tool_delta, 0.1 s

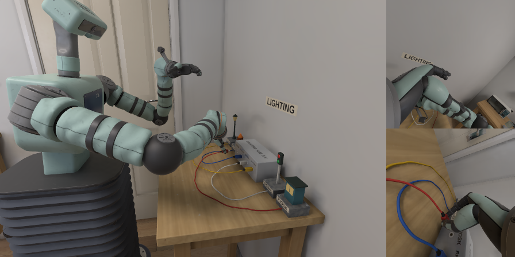R 123 347 754, 44 89 11, -14 -5 99, 3, tips 13 27 104, 14 47 106, 5 38 53. L -32 22 691, -5 14 -99, -100 0 5, 81, tips 13 10 103, 18 -89 104, 3 -89 105. Base. Camera 1248, -1 31 95, 100 2 0

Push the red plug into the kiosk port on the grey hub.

R494499505500500500497t501510497i502489496m500499501 L500500500500500500500
